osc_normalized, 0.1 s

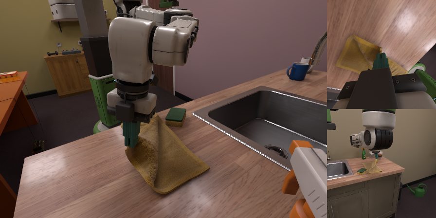R 806 -399 1005, -11 -11 -99, -86 -48 15, 3. Camera 1087 -566 1251, -62 63 -46, 73 69 -5

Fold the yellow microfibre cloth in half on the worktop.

[0.065, 0.065, 0.032, -0.037, 0.038, 0.102, 0.90]
